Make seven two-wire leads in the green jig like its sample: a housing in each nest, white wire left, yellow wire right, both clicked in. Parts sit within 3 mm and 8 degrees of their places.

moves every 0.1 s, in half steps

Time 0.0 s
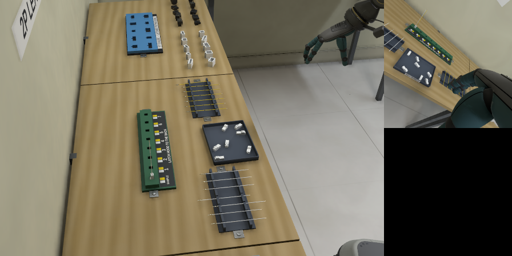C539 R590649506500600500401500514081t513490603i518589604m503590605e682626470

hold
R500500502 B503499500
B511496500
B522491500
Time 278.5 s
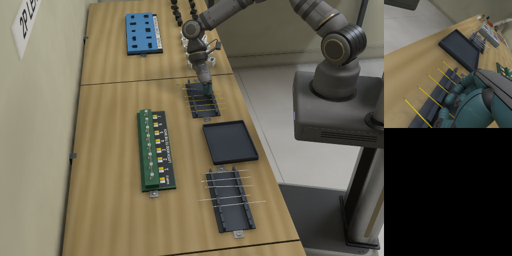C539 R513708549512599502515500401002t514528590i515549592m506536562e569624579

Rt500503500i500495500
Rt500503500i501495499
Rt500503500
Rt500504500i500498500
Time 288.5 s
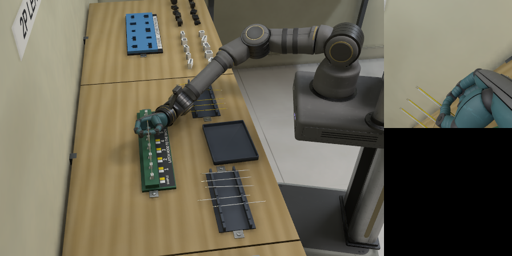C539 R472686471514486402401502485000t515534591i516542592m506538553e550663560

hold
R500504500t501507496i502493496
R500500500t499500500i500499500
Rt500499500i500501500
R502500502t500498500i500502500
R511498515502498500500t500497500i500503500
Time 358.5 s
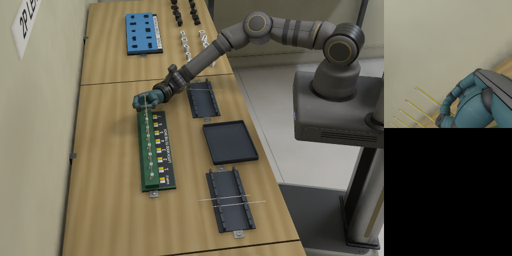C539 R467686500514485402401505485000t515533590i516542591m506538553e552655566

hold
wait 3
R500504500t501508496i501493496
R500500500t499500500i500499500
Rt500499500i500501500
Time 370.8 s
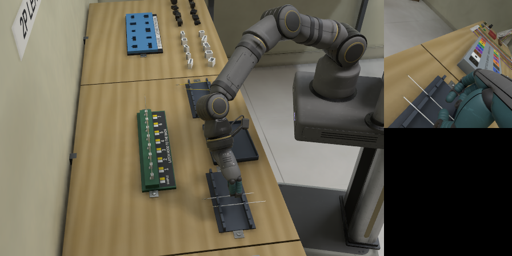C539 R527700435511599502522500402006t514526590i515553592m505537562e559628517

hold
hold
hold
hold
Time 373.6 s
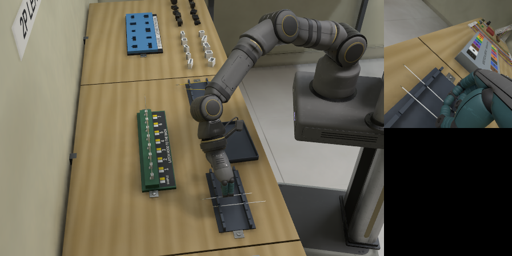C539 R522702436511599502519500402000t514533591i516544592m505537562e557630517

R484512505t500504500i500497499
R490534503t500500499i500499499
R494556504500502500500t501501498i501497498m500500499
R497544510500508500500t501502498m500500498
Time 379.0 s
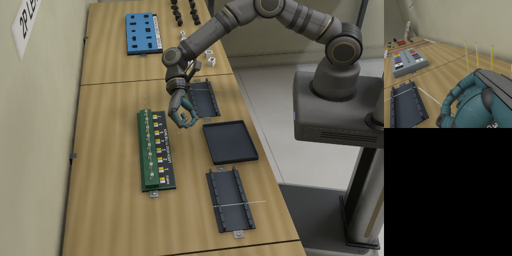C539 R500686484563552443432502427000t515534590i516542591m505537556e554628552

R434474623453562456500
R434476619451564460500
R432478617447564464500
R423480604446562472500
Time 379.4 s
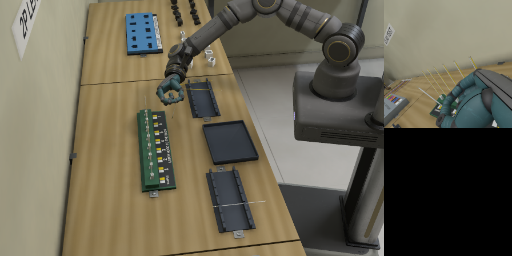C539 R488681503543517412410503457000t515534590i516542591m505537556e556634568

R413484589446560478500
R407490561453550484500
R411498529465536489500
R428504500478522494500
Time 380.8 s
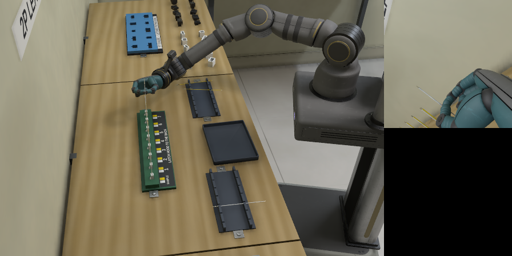C539 R466679510515486402401504485000t515534590i516542591m505537556e553651570

R498512496
R500508498
R500506500
R500508500
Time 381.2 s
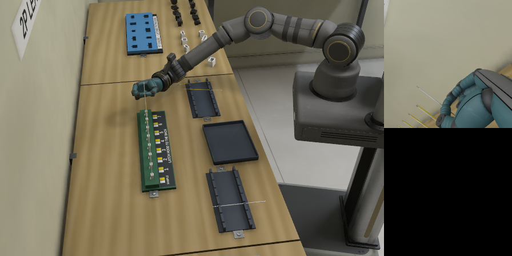C539 R466681509514485402401504485000t515534590i516542591m505537556e553652569

R500510502
Rt501504498m500500499
hold
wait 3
R500502500m500500501
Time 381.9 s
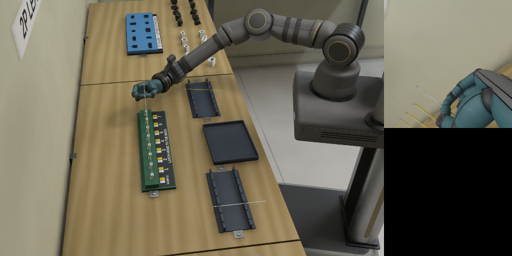C539 R466683510514485402401504485000t515534590i516542591m505537555e553653568

Rm500500502
R500504500m500500503
R500506500
Rm500500502
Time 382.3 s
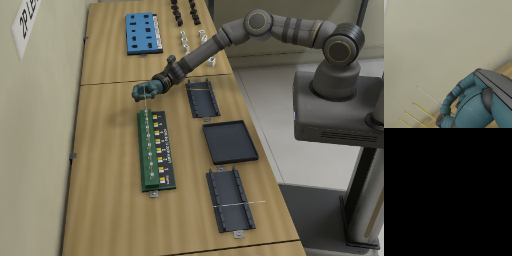C539 R466683509514485402401504485000t515534590i516543591m505537558e553654568

R500508502
R500510502
R502514500
R502516500
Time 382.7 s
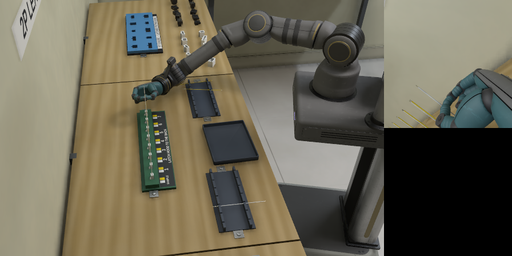C539 R466685510514485402401504485000t515534590i516543591m505537558e553655568

R500516500
R500514500
hold
hold
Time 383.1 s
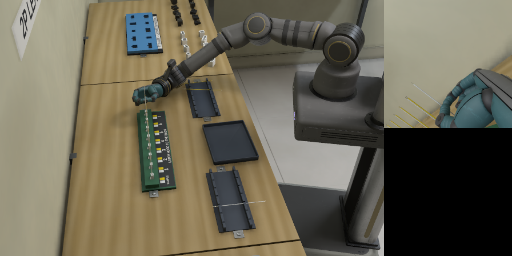C539 R466687509515485402401504485000t515534590i516543591m505537558e552656568

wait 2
Rt500502499i500498499
R500500502t499500500i500499500
Rt500499500i500501500
Rt500498500i500502500
R500498500t500497500i499503500
Rt500493500i499508500m500500501
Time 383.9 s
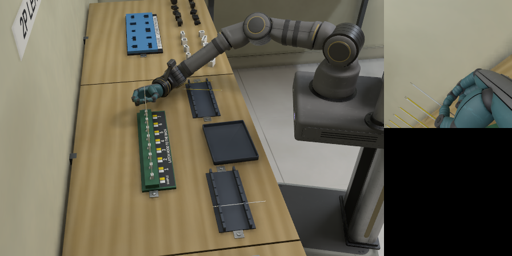C539 R466687510514485402401504485000t515531590i516545592m505537559e552656568

R500492500i499508500m500500502
R500488500500500502500t499496500m500499503
R500484502m500500502
R500486502502500502500m500500502
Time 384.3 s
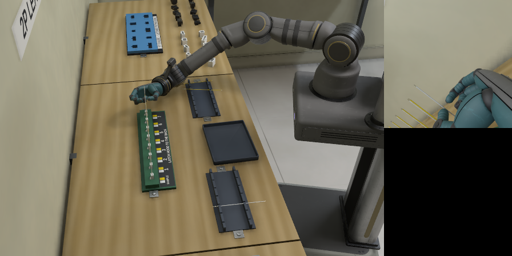C539 R466685509515485402401504485005t515526590i515552592m505536561e552656568

R502490502
R502494500
hold
Rt500503500i500497500
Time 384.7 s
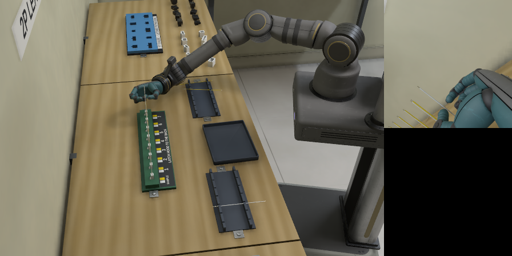C539 R466684509515486402401503485006t514526590i515552592m505536562e553654568

Rt500505500i500495500
hold
Rt500503500i500495500
Rt500503500i500495500
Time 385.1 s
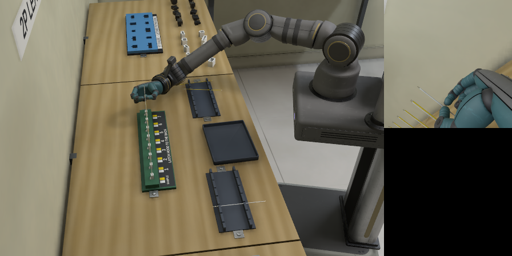C539 R466684509515486402401503485000t514530590i515548592m505536562e553654568

Ri501495500
Rt500503500
Rt500504500
Rt500504500
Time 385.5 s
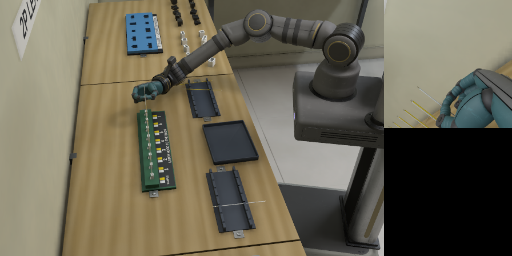C539 R466684509515486402401503485000t514534591i516543592m505537562e553654568

Rt500501499i500498498
Rt501502498i501495497m500500498
Rt501503497i501494496m500500497
hold
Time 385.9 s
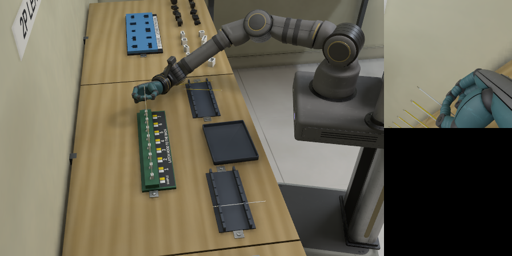C539 R466684509515486402401503485000t515534590i516542592m505537560e553654568

Rm500500497
Ri501495497
Rm500500497
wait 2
R500504500t501508496i501492495m500500498
R500510500t502513492i503488491
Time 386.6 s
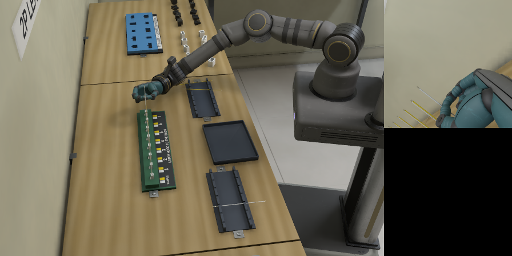C539 R466684509515486402401503485000t515533590i517542592m506537556e553654568

R500514500t503515491i503486490m500500498
R500518500t502515490m500501498
hold
hold
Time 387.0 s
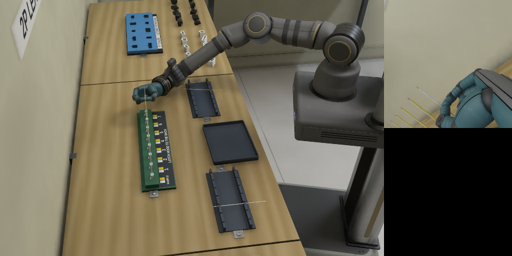C539 R466686509515486402401503485000t515533591i516542592m506538553e552656568

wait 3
R500504502t501508495i502493495
R500500502t500501500i500499500
Rt500499500i500501500
R502500502t500498500i500502500
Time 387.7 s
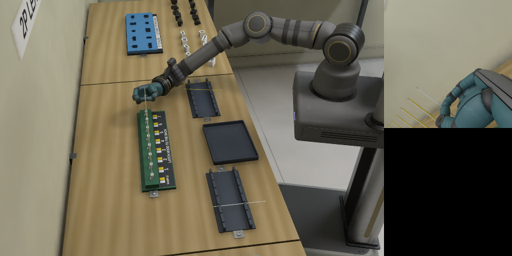C539 R466686510515486402401503485000t515533591i516542592m506538553e552656568

R509498513t500497500i500503501
R520494526t500496500i499506500m500500501
R553494542t500493500i499509500m500499505
R584496549t500495500m500500505
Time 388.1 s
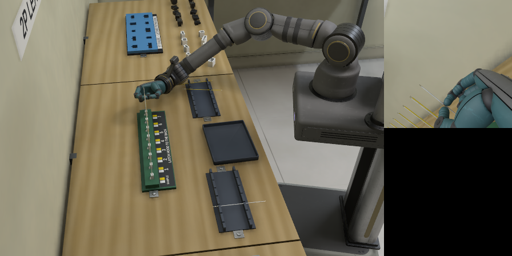C539 R469685513514486402401503485002t515528591i515548592m506537555e554653572

R593496540t500498500m500500505
R580496526m500500505
R551498512
hold
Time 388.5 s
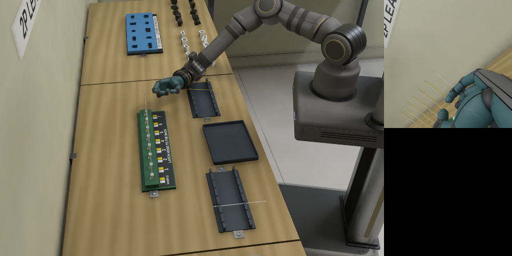C539 R482685518514486402401503485006t515526591i515552592m506537561e562645582

hold
hold
hold
hold
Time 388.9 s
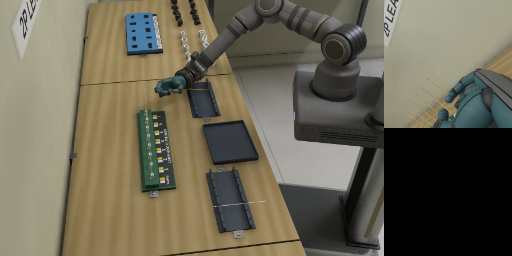C539 R484685518515486402401503485006t515526591i515552592m506537562e563645583

hold
R500500500
hold
hold
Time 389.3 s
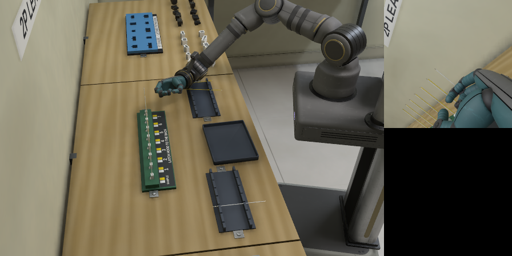C539 R484685518515486402401503485006t515526591i515552592m506537562e562645583

R498500500
hold
R500494500
R500484500
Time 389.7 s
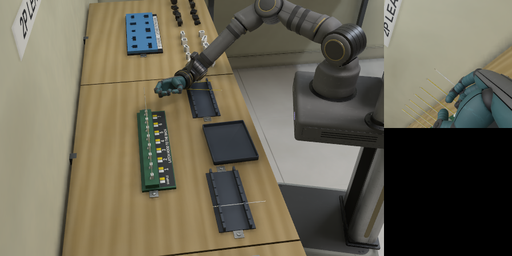C539 R484685518515486402401503485006t515526591i515552592m506537562e562645582

R500464500
R500440500
R500420500
R500410502
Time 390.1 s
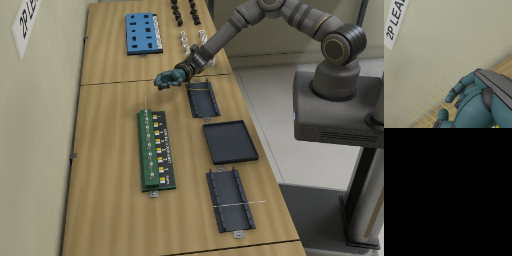C539 R484678518515486402401503485006t515526591i515552592m506537562e564639583

R500418502
R502436500
R500460500
R500480500
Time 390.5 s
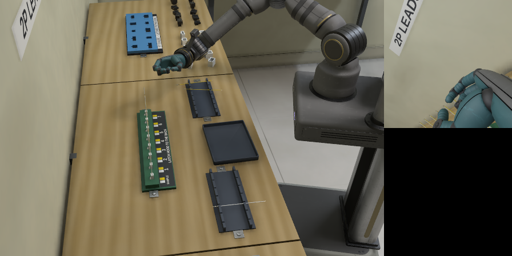C539 R484665518515487402401503485006t515526591i515552592m506537562e567631582

hold
hold
hold
hold
B501496500
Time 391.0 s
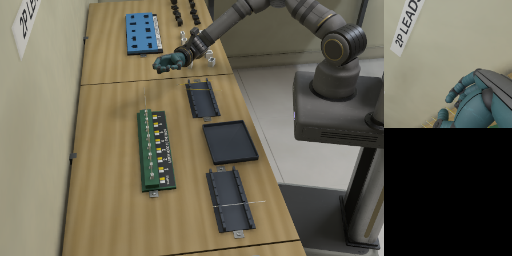C539 R484664518515486402401503485006t515526591i515552592m506537562e567631582

B505484500
B510470500
B513461500
B512464499
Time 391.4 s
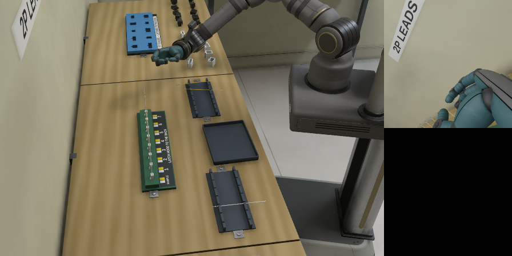C539 R482664529515486402401503485006t515526591i515552592m506537562e566631593

B508477499
hold
hold
hold
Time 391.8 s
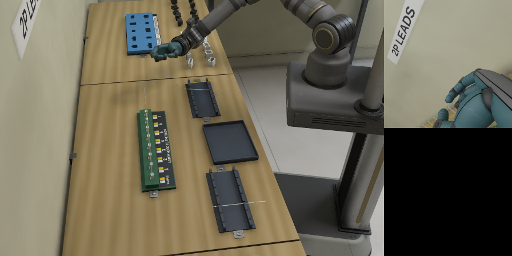C539 R481664535515486402401503485006t515526591i515552592m506537562e564631599

hold
hold
hold
hold
R504504504506494500500
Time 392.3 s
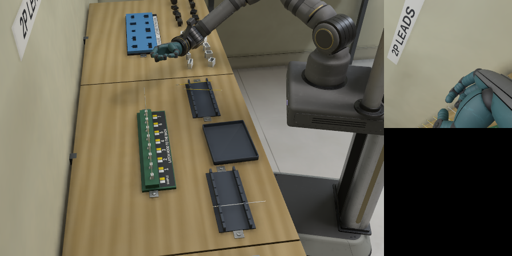C539 R481664535515486402401503485006t515526591i515552592m506537562e564631599

R509510507516484503500
R517518513529468508500
R525528518541454515500
R530534520551444520500
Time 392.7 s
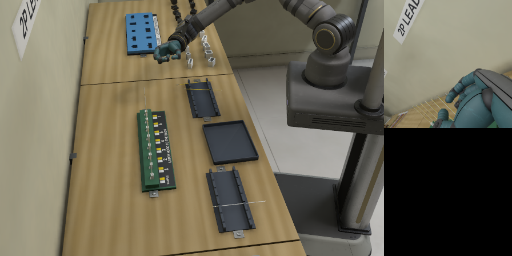C539 R484668537533505406406502467006t515526591i515553592m506537562e562630596

R536540521556440527500
R538540521556438533500
R540542521551436538500
R543542519547436542500
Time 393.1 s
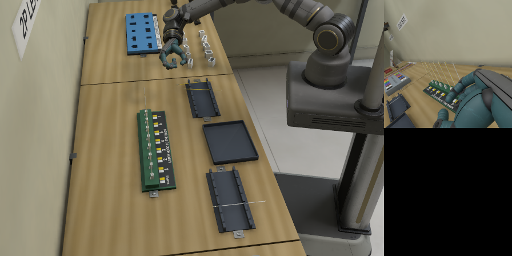C539 R492677542559541431424501435006t515526591i515553592m506537562e557632589

R543542519545436546500
R545540520540436549500
R545542520536436553500
R549542520530436557500
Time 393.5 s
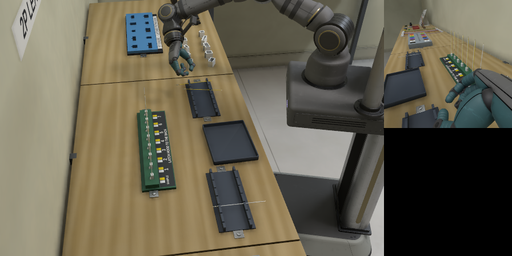C539 R499684546563568463448501414006t515526591i515553592m506537562e555630584

R549542520523436560500
R550544522517436562500
R550544522513438561500
R550544524507440561500
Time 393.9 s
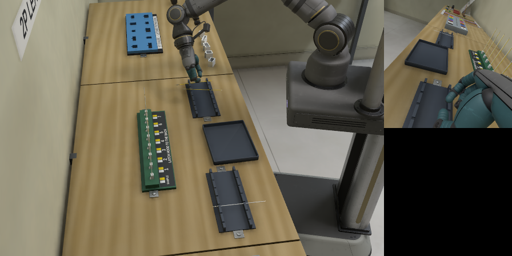C539 R507694551538592495488500401006t515526591i515553592m506537562e560621584

R548540522501444558500
R539534519498454546500
R527524514497468532500
R513512507499482516500
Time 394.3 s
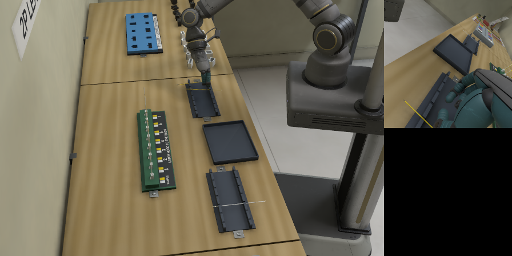C539 R513700554513599502513500401006t515526591i515553592m506537562e567615587

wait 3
R500498500500500500500
hold
hold
R500510506500508502500
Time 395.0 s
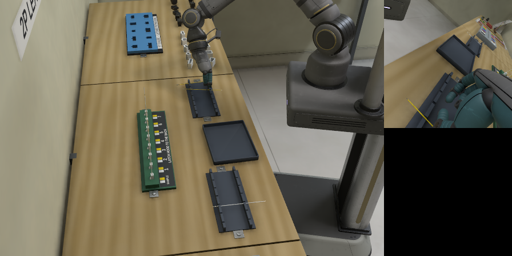C539 R513700554511599502516500401006t515526591i515553592m506537562e567614587

R499522512500516502500
R499536518500524504500
R499544518500528504500t500503500i500496500
R499540514500522502500t500505500i500494500
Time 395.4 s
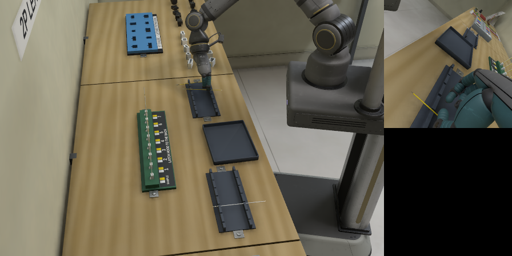C539 R513704556510599501506500400006t515527591i515552592m506537562e568615589

R499528508
R500514502500504500500t500504500i501494499
Ri501494499
hold
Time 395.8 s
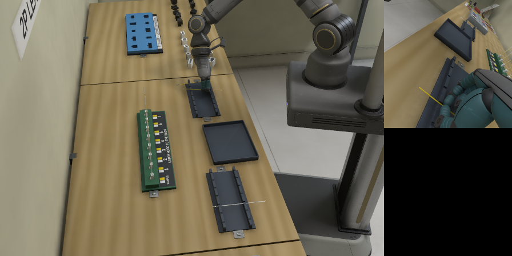C539 R513708557509600500498500400000t515532590i516544592m506537562e568616590

Rt500502501
Rt500502501
Rt500498500
Rt500500499i501497498
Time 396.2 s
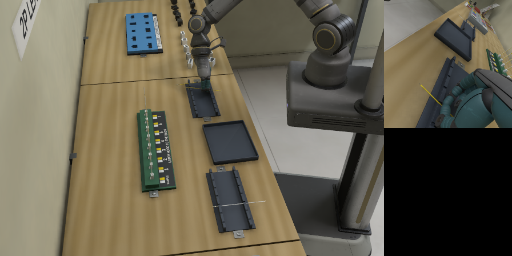C539 R513708557509600500498500400000t515533590i516543592m506537562e568616590

Rt500502499i501496497m500500497
hold
R502500500i500496498
R502492500m500500497
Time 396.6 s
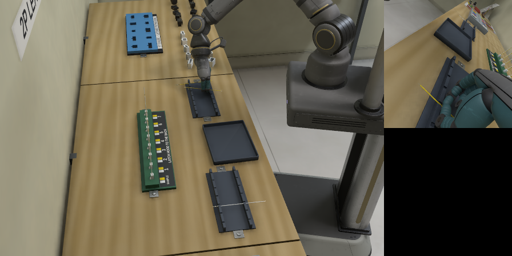C539 R513708557509600500498500400000t515533589i517542591m506537559e568616590

R502480500
R500472500m500500497
R500468500t501503499m500500497
R500478500i501496498
